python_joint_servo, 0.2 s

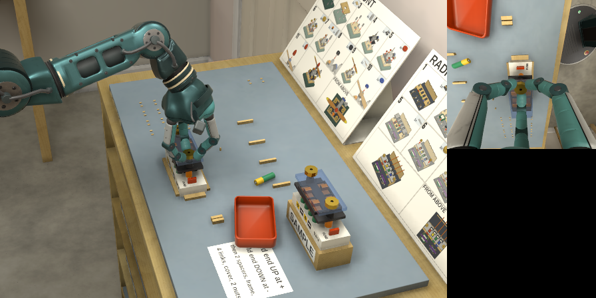R joints 16 18 83 -27 -72 -135, 504 -169 941, -1 0 -100, -52 85 1, 18, tips 0 -18 152, 14 8 151, -15 9 151. Torso joints 835. Base. Camera -174 -954 1737, 56 57 -61, 72 -69 2
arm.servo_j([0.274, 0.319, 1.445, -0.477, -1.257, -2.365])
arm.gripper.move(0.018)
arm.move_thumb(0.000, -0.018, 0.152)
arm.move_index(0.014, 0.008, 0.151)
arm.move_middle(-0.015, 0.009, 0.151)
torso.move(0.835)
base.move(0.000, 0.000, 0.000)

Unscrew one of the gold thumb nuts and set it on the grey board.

arm.servo_j([0.347, 0.269, 1.519, -0.155, -1.109, -2.899])
arm.gripper.move(0.003)
arm.move_thumb(0.000, -0.009, 0.148)
arm.move_index(0.005, 0.002, 0.146)
arm.move_middle(-0.004, 0.002, 0.145)
